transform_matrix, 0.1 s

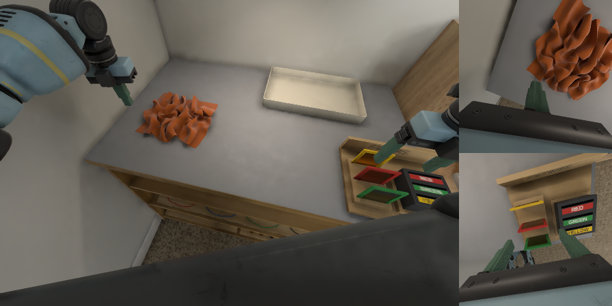R 332 -434 142, 1 0 -100, -41 -91 0, 91. L 678 217 127, 0 0 -100, -15 -99 0, 0. Base. Head -10 55. Camera 192 -12 478, 56 -10 -82, -17 -98 0
right matrix: 0.912 -0.409 0.006 0.332 -0.409 -0.913 0.002 -0.434 0.005 -0.004 -1.000 0.142; gripper: 0.091
left matrix: 0.989 -0.148 -0.001 0.678 -0.148 -0.989 -0.003 0.217 -0.001 0.004 -1.000 0.127; gripper: 0.000
base: 0.000 0.000 0.000
head: -0.174 0.961

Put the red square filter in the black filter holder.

right matrix: 0.912 -0.410 0.006 0.337 -0.410 -0.912 0.004 -0.433 0.004 -0.006 -1.000 0.124
left matrix: 0.989 -0.148 -0.001 0.678 -0.148 -0.989 -0.003 0.216 -0.001 0.004 -1.000 0.127
